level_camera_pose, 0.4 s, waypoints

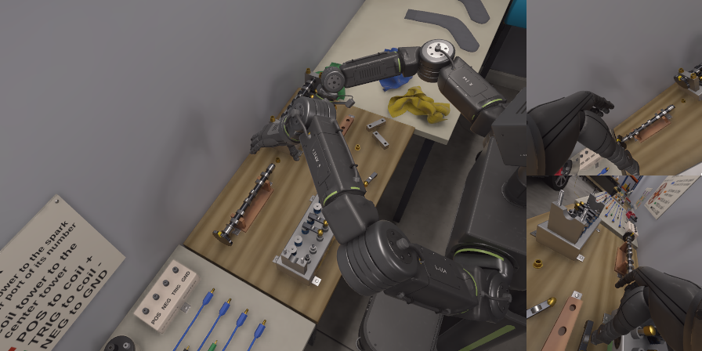R 71 1000 801, 2 100 -3, -73 0 -68, 53, tips 13 -5 104, 13 84 105, 6 37 62, -8 34 55, -18 32 50. L -41 734 555, 0 100 0, 89 0 -46, 81, tips 13 10 103, 18 -89 104, 3 -90 105, -11 -90 102, -24 -88 86. Base. Camera 1108, -8 83 55, 99 10 0
R518750450502600497427500432053t500500500i500500500m500500500r500500500l500500500 L490684389500600500589500454081t500500500i500500500m500500500r500500500l500500500 B500500500

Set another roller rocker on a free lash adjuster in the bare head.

R519763460500600500444500417053m500500499l500500499
